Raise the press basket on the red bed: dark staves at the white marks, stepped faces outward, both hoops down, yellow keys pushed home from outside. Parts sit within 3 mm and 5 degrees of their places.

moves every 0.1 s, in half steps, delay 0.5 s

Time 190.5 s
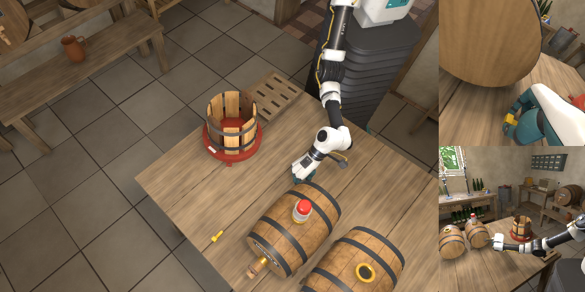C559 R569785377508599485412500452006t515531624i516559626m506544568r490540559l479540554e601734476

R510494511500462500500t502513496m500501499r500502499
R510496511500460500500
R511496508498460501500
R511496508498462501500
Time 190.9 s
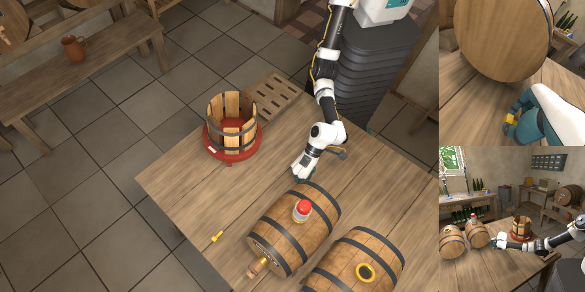C559 R571785379512598487428500430006t515531624i516559625m506544564r490541557l478541552e597737482

R512496510499462498500
R510496511500460500500
R509496509500460500500
R508496507500460500500
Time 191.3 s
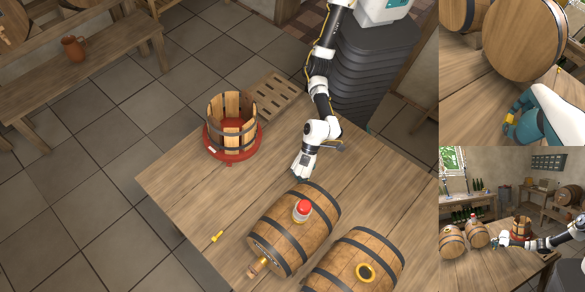C559 R573785381515599491449500414006t515531624i516559626m507545563r490543556l478541551e592738486

R505496506500462500500
R504494503500462500500
R503496501500462500500
R502496499499464498500
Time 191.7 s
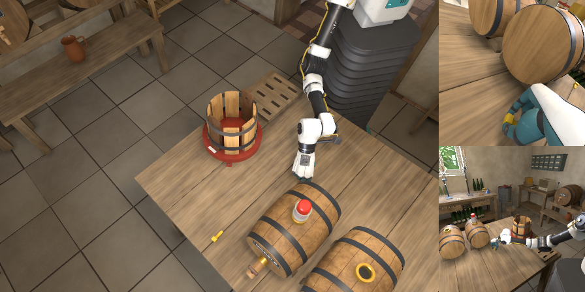C559 R575785382516599495473500404006t515531624i516559626m507545563r490543556l478541551e587737488

R501502502500468500500
R501504502500478500500
R502506504500486500500
hold
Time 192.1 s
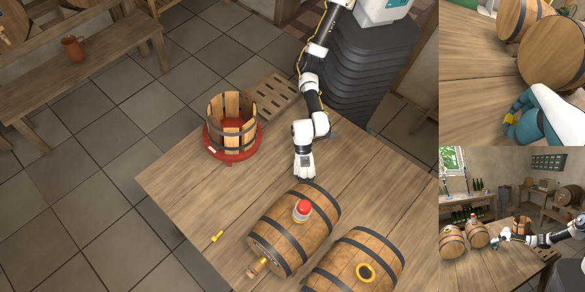C559 R576785383517599500499500400006t515531624i516559626m507545563r490543556l478541551e583735487

hold
hold
R501496502
Rt501509498i501491498
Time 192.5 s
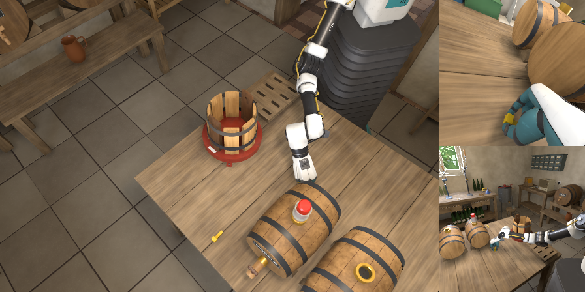C559 R576786383517598503518500402006t515531624i516559626m507545563r490543556l478541551e581731482

Rt500503499i500497499
Rt500499500i500501500
Rt500497500i500503500
Rt500495500i499505500
Rt500492500i499510499m500498503r500500503l500500503
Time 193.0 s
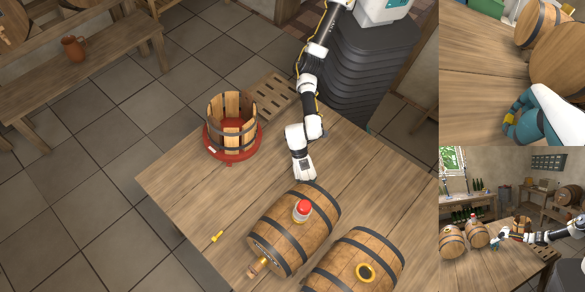C559 R576787383517598503520500402006t515531624i516559626m507545563r490543556l478541551e581731482

Rt500496500i500507499m500499504r500499504l500499503
Ri500504500m500499508r500498507l501498506
Rt500501500
Rm500500503r499500503l500500503
